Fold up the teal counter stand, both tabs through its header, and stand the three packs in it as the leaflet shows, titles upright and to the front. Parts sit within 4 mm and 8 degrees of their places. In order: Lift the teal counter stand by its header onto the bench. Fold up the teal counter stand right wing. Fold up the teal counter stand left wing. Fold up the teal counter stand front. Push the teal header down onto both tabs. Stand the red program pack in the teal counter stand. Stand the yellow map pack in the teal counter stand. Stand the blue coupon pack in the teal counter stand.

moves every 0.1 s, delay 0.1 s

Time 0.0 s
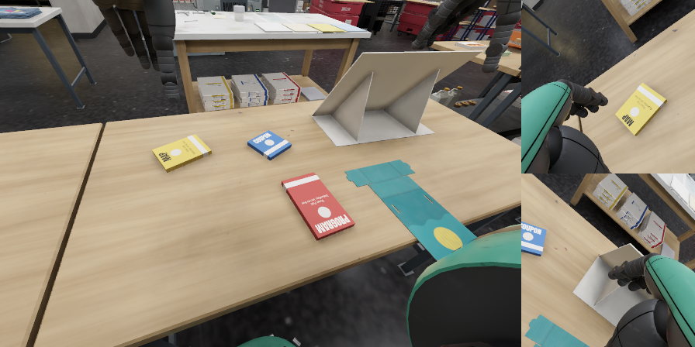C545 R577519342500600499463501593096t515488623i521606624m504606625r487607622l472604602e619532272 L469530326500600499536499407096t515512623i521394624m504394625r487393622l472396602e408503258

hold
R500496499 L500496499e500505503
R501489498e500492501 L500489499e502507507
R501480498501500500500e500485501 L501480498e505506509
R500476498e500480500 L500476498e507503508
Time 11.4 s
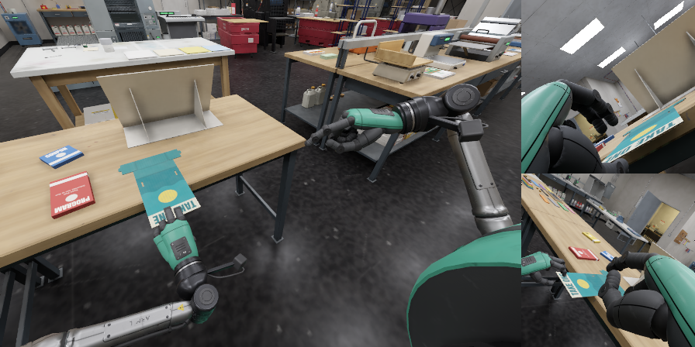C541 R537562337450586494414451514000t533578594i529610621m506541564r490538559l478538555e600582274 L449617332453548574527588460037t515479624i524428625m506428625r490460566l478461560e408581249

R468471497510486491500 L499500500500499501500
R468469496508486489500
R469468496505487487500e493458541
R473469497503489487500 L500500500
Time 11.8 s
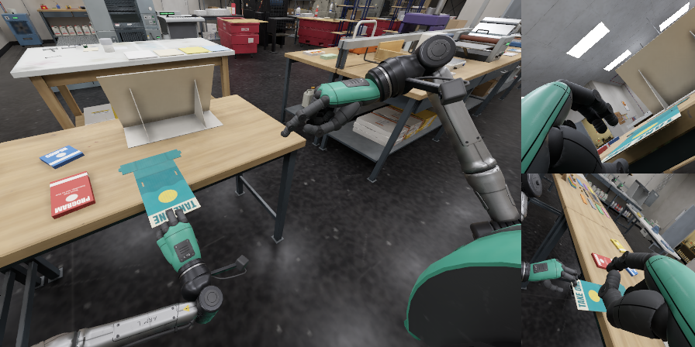C541 R524550336467594495407466488000t533578594i529610621m506541564r490538559l478538555e600565293 L449617333451547574526589461037t515479624i524428625m506428625r490460566l478461560e411582250

R482478498502493491500
R493489499
hold
hold
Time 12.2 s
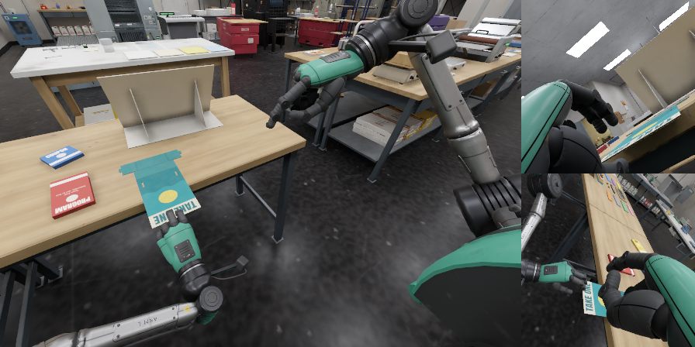C541 R519545336475597495405475481000t533578594i529610621m506541564r490538559l478538555e596559300 L449618332451547573526588461037t515479624i524428625m506428625r490460566l478461560e411583250

hold
hold
R499500500 L493503509
L488506518t500497500i500502500m500503500
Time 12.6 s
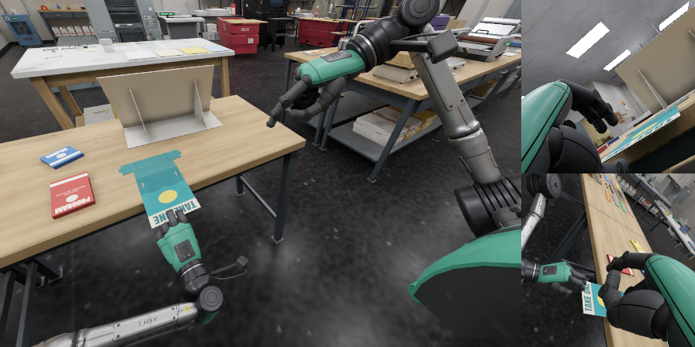C541 R520545336475597495405474482000t533578594i529610621m506541564r490538559l478538555e596559300 L449618334451547573526588461037t515479624i524428625m506428625r490460566l478461560e411582250

L485507522t500495500i500504500m500505500
L487506519t500495500
L489504515t500496500i500504500m500505500e501497505
L493503510t500496500i500504500m500505500e500497505
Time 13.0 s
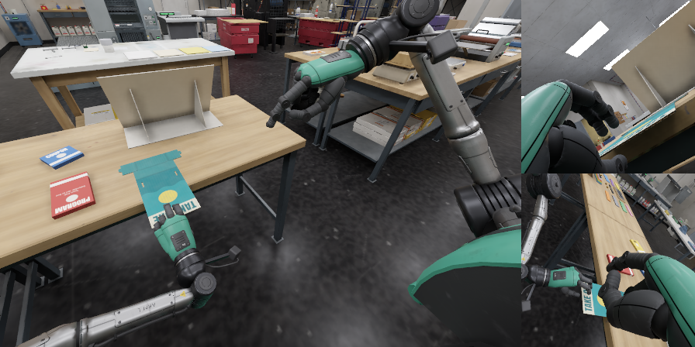C541 R519545336475597495405474482000t533578594i529610621m506541564r490538559l478538555e596559300 L444621341451547573526588461028t515475624i524431625m506432625r490460566l478461560e412582251

L496502506t500496500i500504500m500505500
Lt500496500i500504500m500505500
Lt500496500i500504500m500505500
Lt500496500i500504500m500505500
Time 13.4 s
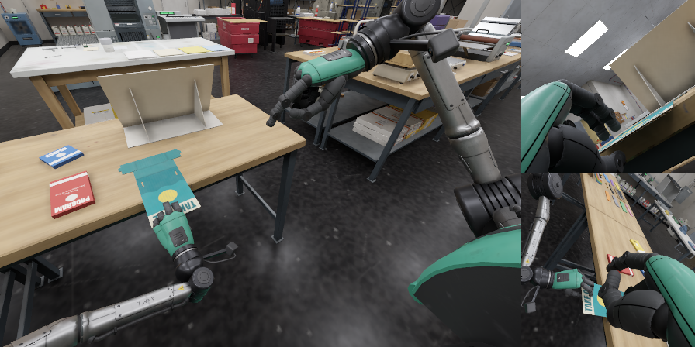C541 R520544336475597495405474482000t533578594i529610621m506541564r490538559l478538555e596559300 L442621343451547573526588461017t515470624i524437625m506439625r490460566l478461560e412581252

Lt500496500i500504500m500505500
Lt500496500i500504500m500505500
Lt500496500i500504500m500505500
Lt500496500i500505500m500505500
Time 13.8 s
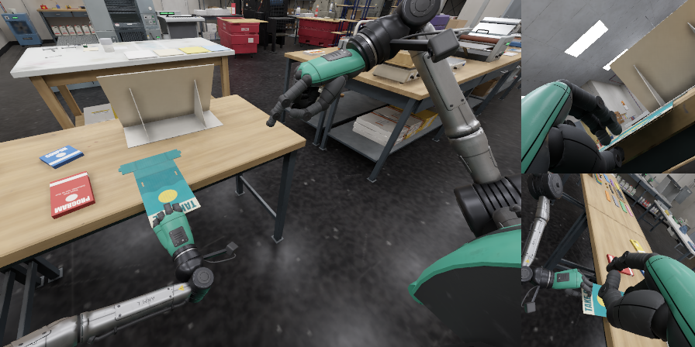C541 R520544336475597495405474482000t533578594i529610621m506541564r490538559l478538555e596559300 L442621343451547573526588461007t515465624i524442625m506445625r490460566l478461560e412581252

Lt500496500i500505500m500504500
L500499500t500501500i500505500m500500499
L500495500t500501500i499505500m500500499
L500489500t500492498i499502499m500505498r500500499l500500499
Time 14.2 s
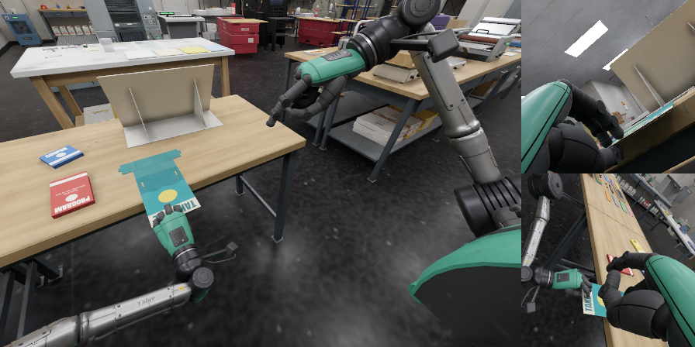C541 R520544336475597495405474482000t533578594i529610621m506541564r490538559l478538555e596559300 L442621343451547573526588461004t515465625i524446626m506446626r490460566l478461560e412581252

L500481499t501484495i498504498m500508497r500500497l501500497
L500473498t502478492i498506497m499510496
L501463499t502481493i498507497r500500497e486485501
L500455500m499511495r500500497l501500497e485481503
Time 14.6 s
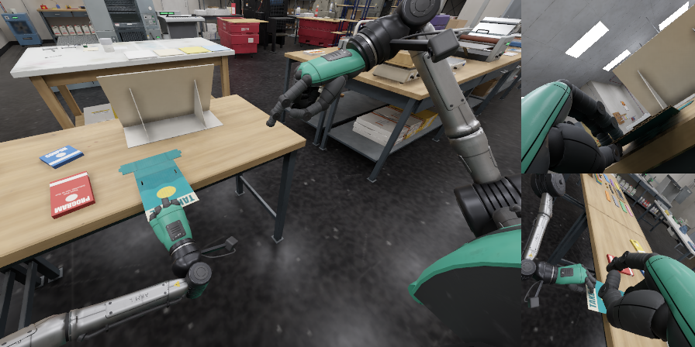C541 R520544336474597495405474482000t533578594i529610621m506541564r490538559l478538555e596559300 L443612343451547574526588461000t515461624i523448625m506448625r490460564l479461557e409579252

L500449501r500500497e484479503
L499446502499500499500i499507497r500500497e484479502
L497443504497500497500r500500497l500500498e485478503
L495444506494500496500e486477503
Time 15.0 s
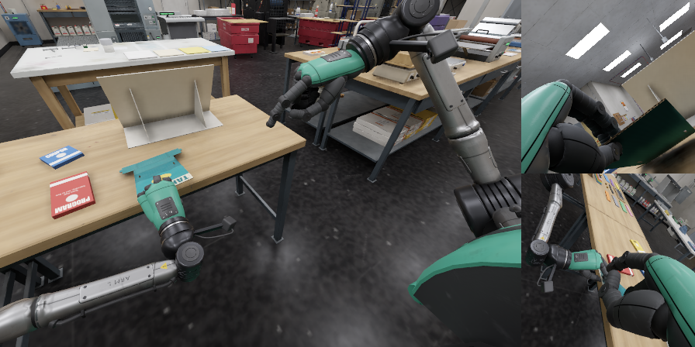C541 R519545336474597495405474482000t533578594i529610621m506541564r490538559l478538555e596559300 L442592343451548573527588460000t515461624i523448625m507449625r490460560l479461555e403571253

L494446508491500493500e488476504
L493448510488500491500t501484494m498510494r500499498l500499498e491476505
L491452512485500490500e495476507
L491455514484500489500e498477509
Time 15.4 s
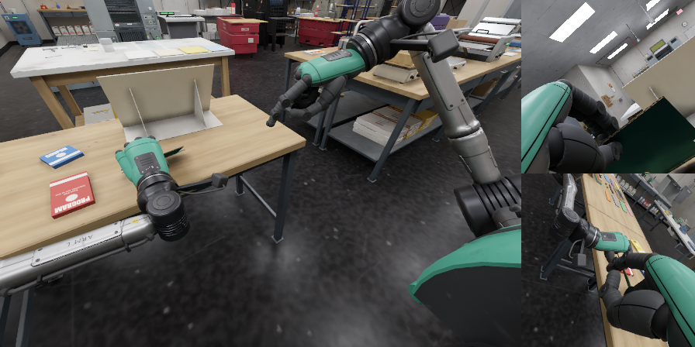C541 R519544336475597495405474482000t533578594i529610621m506541564r490538559l478538555e596559300 L439569347458565563536576446000t515460624i524448625m507449625r491460558l479460552e397559255

L490458515484500488500t501485494r499499499l500499499e501477511
L489462516483500488500e504477513
L487465518483500488500e507478514
L486468519484500488500r500498499l500499500e509477515
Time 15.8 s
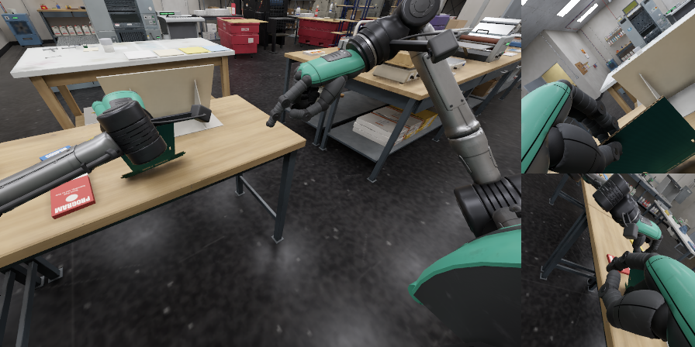C541 R519544336475597495405474482000t533578594i529610621m506541564r490538559l478538555e596559300 L436555353468582547545557432000t516460624i524448625m507449625r490459557l478459551e398552259

L486472520484500488500
R500498500 L486475520484500488500
R500492505500503500500 L485479521484500488500
R499485511500506499500 L484483522484500489500
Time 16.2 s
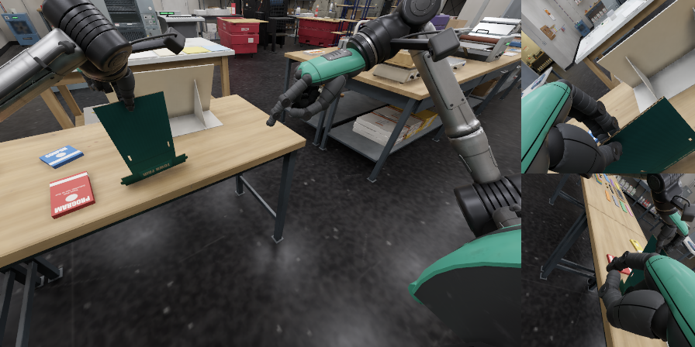C541 R520544336475597495405474482000t533578594i529610621m506541564r490538559l478538555e596559300 L431545360482595526553532421000t516460624i524448625m507449625r490457556l478458551e403543265

R499474521500511498500 L484487522484500489500
R499464528500515498500 L486488520486500489500
R500460532499518498500 L489482512489502492500
R502461532499519498500 L492475501493504495500
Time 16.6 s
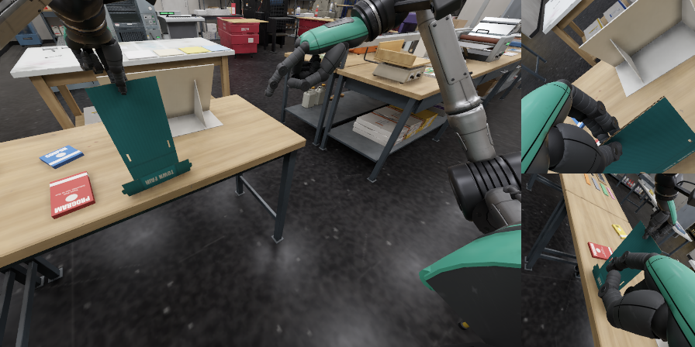C541 R519533345477597499403477498000t533578594i529610621m506541564r490538559l478538555e592553305 L426539368497600505555505417000t516460624i524448625m507449625r490457556l478458551e413532272

R504463531500520498500 L494474485497508498500
R505464529500520497500 L495478472500512500500
R505467528500520497500 L498484465501517501500i498506497m498511493
R505470527500520497500 L503490464500519500500e470511482
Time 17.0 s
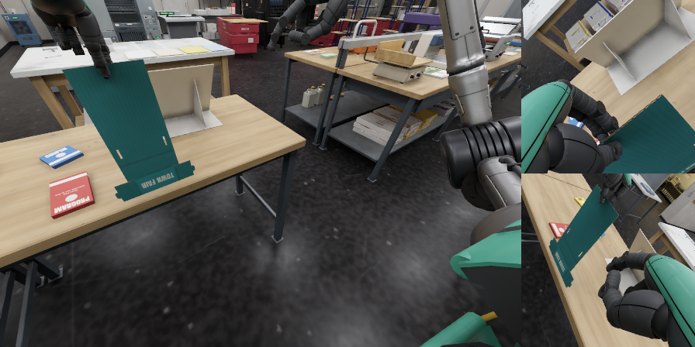C541 R521518358481598503405481525000t533578594i529610621m506541564r490538559l478538555e586542312 L424530361500600501543501410000t516460624i524447625m507449625r490457556l478458551e412526271

R506473527500521497500 L511498466499520500500
R509475526500521497500 L520503469499520500500t501486495i499508497m502508495
R510478525500520497500 L529510472499520500500
R511480524500520497500 L535516474499520500500
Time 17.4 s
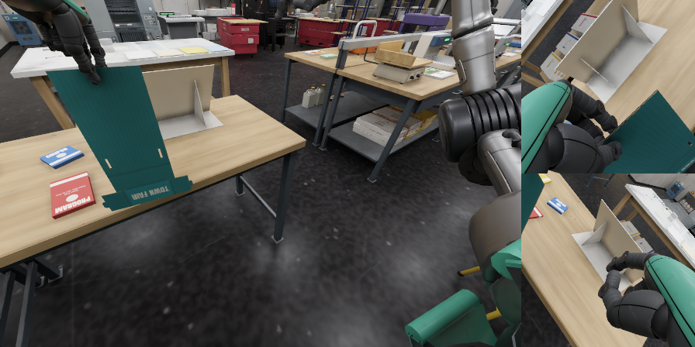C541 R525508369486599506415485551000t533578594i529610621m506541564r490538559l478538555e581532315 L429529348500600501517501401000t515460624i523446625m503450624r490457556l478458551e402532265

R511482523500520497500 L539522476499521500500
R512484521500521497500 L541527478500520500500
R513487520500521497500 L541530479500520500500t499486495m501509495
R514489519500520496500 L539532479499520500500
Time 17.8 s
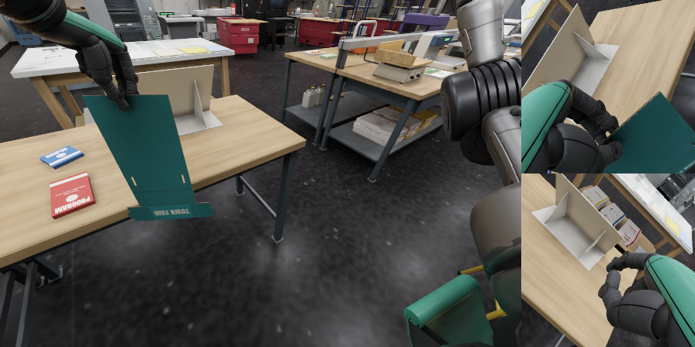C541 R530500379493599509435489575000t533578594i529610621m506541564r490538559l478538555e576522316 L447540337499600501485501401000t516460624i524447625m505450624r490457556l478458551e400544262

R515492517500520496500 L533531479499521499500
R516494516500520496500 L525530480499520499500
R517496515500520497500 L515525480500520500500e493518487
R517498514500520497500 L507520480500520500500
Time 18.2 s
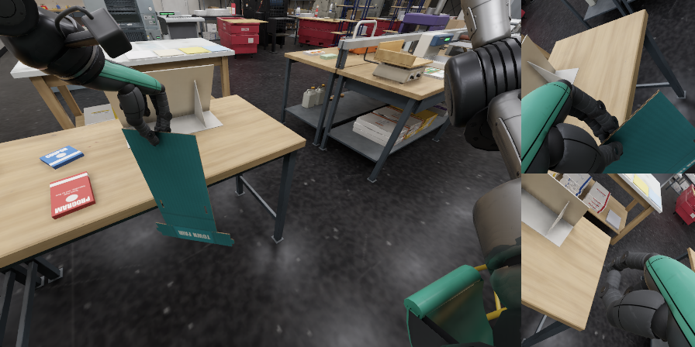C541 R536497385499600509455492589000t533578594i529610621m506541564r490538559l478538555e574517316 L457550330500600500461500408000t516461624i524447625m508450624r490457556l478458551e399551260

R518501512500520497500 L498512481499520500500
R520504511500520496500 L492507483499520499500
R521505510500520496500 L488499485500520500500
R522508509499520497500 L488493487500521500500i498507497m497510494
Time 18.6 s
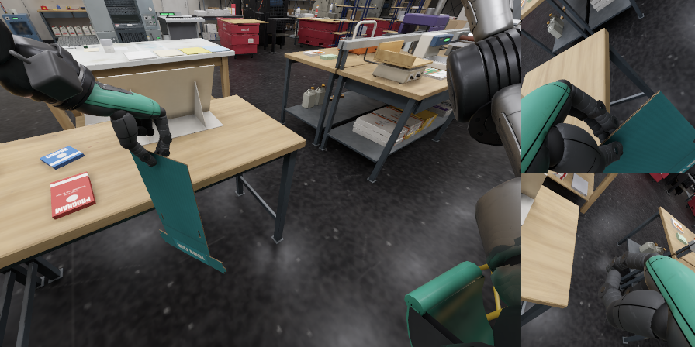C541 R544498391506600508481494598000t533578594i529610621m506541564r490538559l478538555e573515315 L455555322500600501437500422000t516461624i524447625m508450624r490457556l478458551e395556254

R523510507499520497500 L490487490499520500500
R525512507499520497500 L495482493499520500500
R526514506500520496500 L504477497499520500500
R527517505499520496500 L512474502500520500500
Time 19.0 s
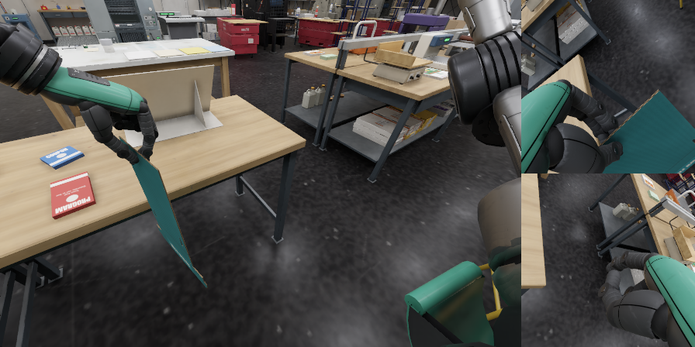C541 R555503394512599504512495599000t533578594i529610621m506541564r490538559l478538555e575516315 L452548319500600500416500446000t516461624i524447625m508450624r490457556l478458551e395554256

R527520502499520497500 L522471507500520500500
R528523501499520497500 L529469510500520500500
R531527499499520497500 L535467514499520500500e527462529
R531528497499518497500e518513495 L536468516500517500500e526456524
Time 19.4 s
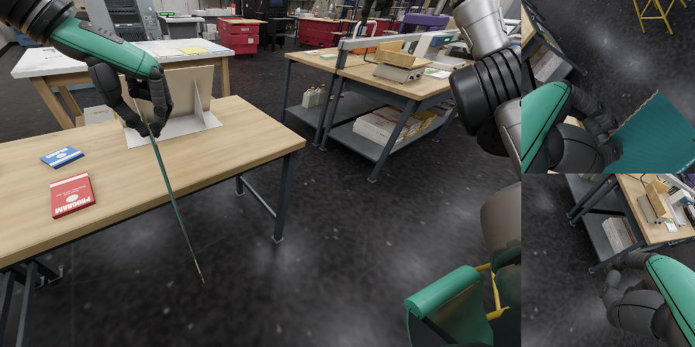C541 R565511394516599499536495593000t533578594i529610621m506541564r490538559l478538555e577519315 L461537322500600500405500469000t516461624i524447625m508450624r490457556l478458551e402547264

R521519497500512498500 L524478512500510500500e518469514
L510490504501504500500e508487505
hold
R497498499 L497500499
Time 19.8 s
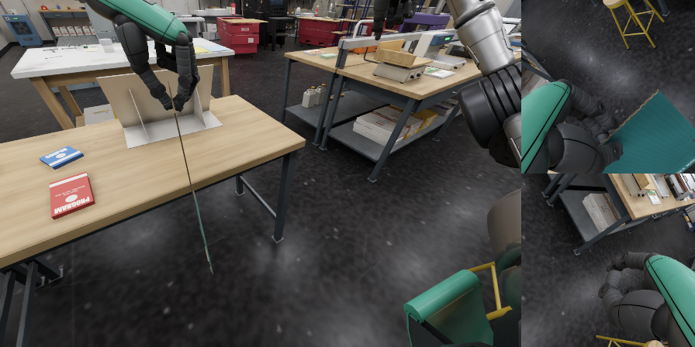C541 R572517393518598497549494587000t533578594i529610621m506541564r490538559l478538555e582523313 L469530325499600500402499482000t516461624i524447625m508450624r490457556l478458551e410534271

hold
Lt498485494i499506498
hold
R502500500 L502499500
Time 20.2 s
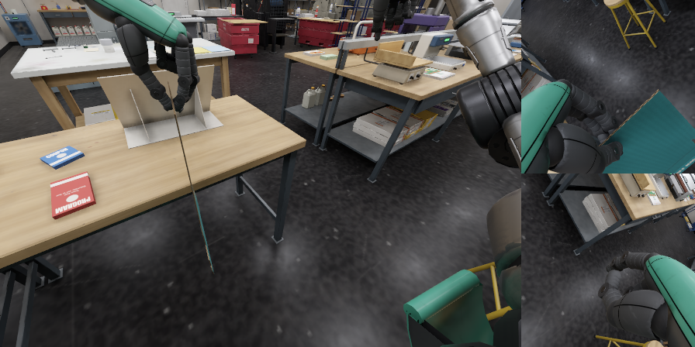C541 R572517393518598496549494587000t533578594i529610621m506541564r490538559l478538555e582523313 L469530325500600500402500482000t516460624i524447625m508450624r490457556l478458551e410534270

hold
hold
hold
L500500500 B501501501
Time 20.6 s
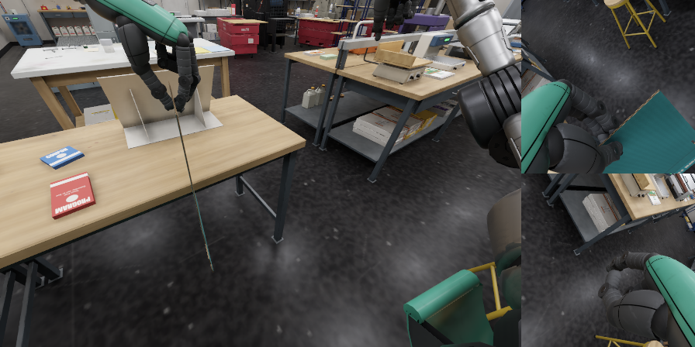C541 R573517393518598497548494587000t533578594i529610621m506541564r490538559l478538555e582523313 L470530326500600500402500481000t516460624i524447625m508450624r490457556l478458551e410534271

B503502503
B507505505
B511508508
R498500501 B515512511
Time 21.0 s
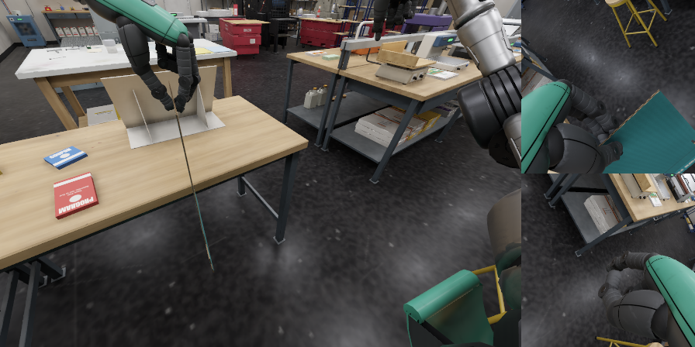C541 R573518393517598497549494587000t533578594i529610621m506541564r490538559l478538555e582523314 L469530326499600501402500481000t516460624i524447625m508450624r490457556l478458551e409534271

B518514515
B521517518
B524519520
B528522522
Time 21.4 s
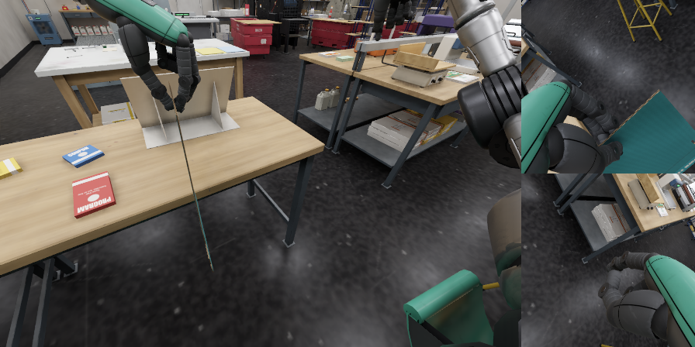C541 R573518393518598497548494587000t533578594i529610621m506541564r490538559l478538555e582523313 L469530326500600500402500481000t516460624i524447625m508450624r490457556l478458551e410534271

B531524525
B533527527
B535529529
B538530530
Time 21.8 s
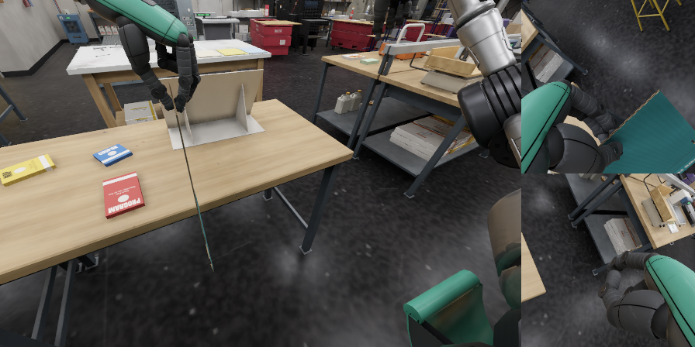C541 R573518393518598496548494587000t533578594i529610621m506541564r490538559l478538555e585523311 L469530326500600500402500481000t516460624i524447625m508450624r490457556l478458551e412534270

Lt498486495m497511494 B539531532
B540533533
B541534534
B543534534
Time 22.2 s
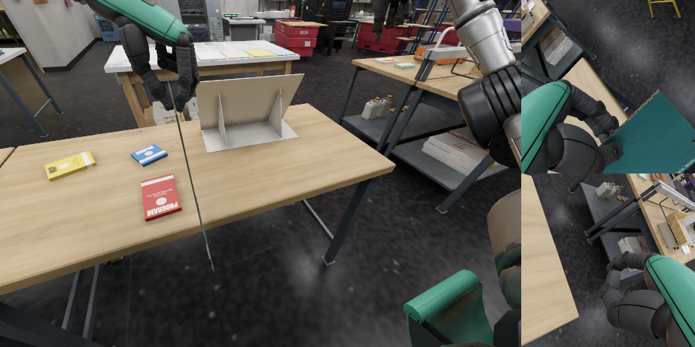C541 R573518393518598496548494587000t533578594i529610621m506541564r490538559l478538555e585523311 L469530326500600500402500481000t516461624i524447625m508451624r490457556l478458551e412534270

B543534534
B543535534
B542534535
B541533534
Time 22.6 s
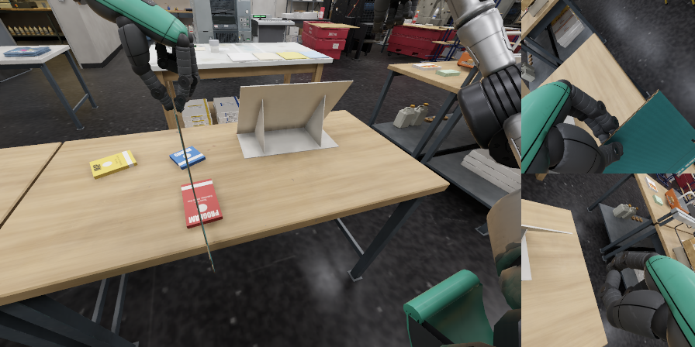C541 R573518393518598496548494587000t533578594i529610621m506541564r490538559l478538555e582523313 L469530326500600500402500481000t516461624i524447625m508451624r490457556l478458551e410534270

B540532533
B539532531
B538531531
B535529529
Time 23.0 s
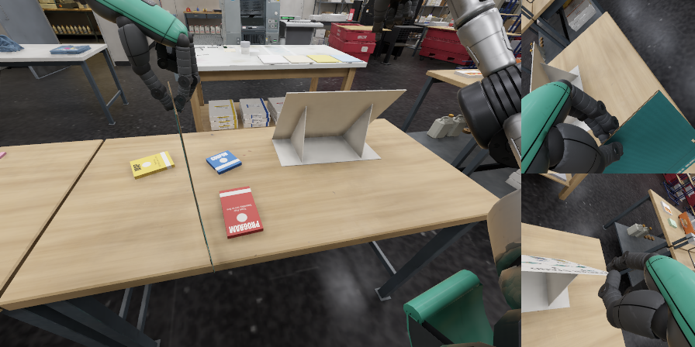C541 R573518393518598496548494587000t533578594i529610621m506541564r490538559l478538555e586523311 L469530326500600500402500481000t516461624i524447625m508451624r490457556l478458551e413534270

B533526527
B530524525
R502499498500500500500 B528522523
B525520520
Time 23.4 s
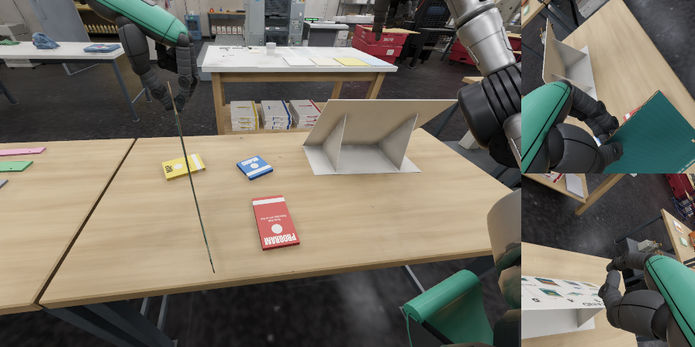C541 R573518393518598496548494587000t533578594i529610621m506541564r490538559l478538555e585523311 L470530326500600500402500481000t516461624i524447625m508451624r490457556l478458551e412534270

B522517517
B518514514
B515511512
B511509509
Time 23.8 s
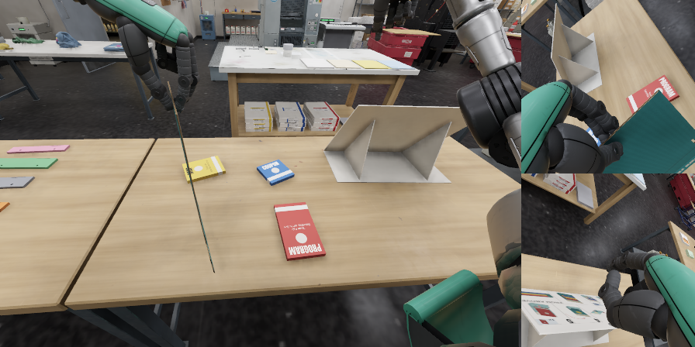C541 R573518393518598496548494587000t533578594i529610621m506541564r490538559l478538555e584523312 L470530326500600500402500481000t516461624i524447625m508451624r490457556l478458551e412534270

B507506506
hold
hold
hold
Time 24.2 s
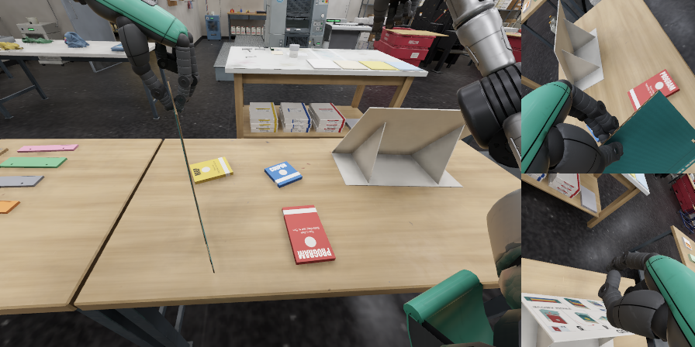C541 R573517393518598496548494587000t533578594i529610621m506541564r490538559l478538555e583523313 L470530326500600500402500481000t516461624i524447625m508451624r490457556l478458551e410534270

hold
hold
hold
hold
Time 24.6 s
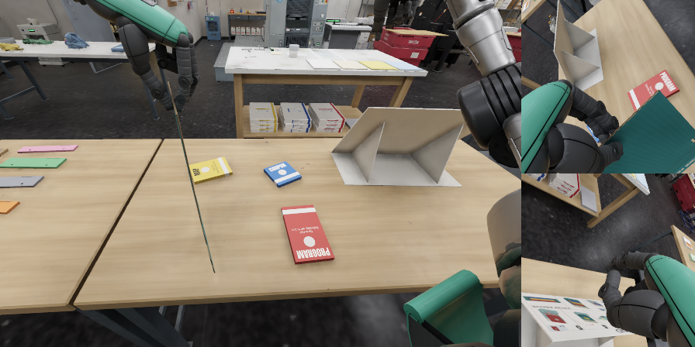C541 R573518393518598496548494587000t533578594i529610621m506541564r490538559l478538555e582523313 L470530326500600500402500481000t516461624i524447625m508451624r490457556l478458551e410534271

hold
hold
R486507511503493501500 L495510504501507500500
R470515522506486502500 L489521508502514500500
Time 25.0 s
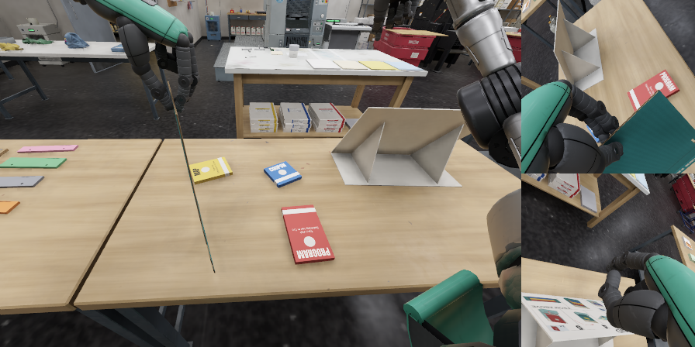C541 R571518395518598498546493589000t533578594i529610621m506541564r490538559l478538555e582523314 L469531326500600501401500484000t516461624i524447625m508451624r490457556l478458551e410535271

R462521526508482502500 L487526509502515499500
R463521524508482502500 L490522507502511498500
R465521521507482502500 L495518503501505497500
R467520519507481502500 L499516500501502497500
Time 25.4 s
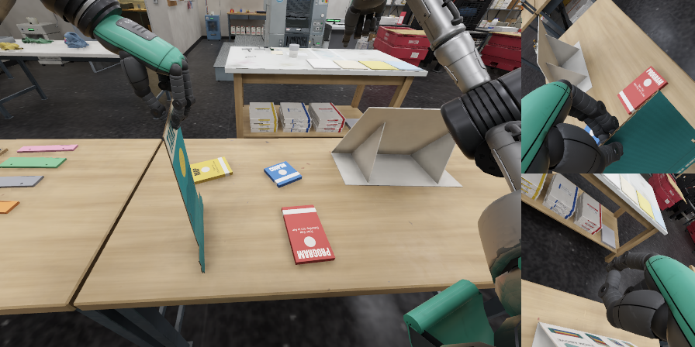C541 R556527405514598512523485596000t533578594i529610621m506541564r490538559l478538555e581530315 L465540329503600503400503500000t516461624i524447625m508451624r490457556l478458551e410540270

R468521516507481502500 L500519499
R469521515506481501500 L499523500500500499500
R471522513505480501500 L499523500
R473522510504480501500 L499523500
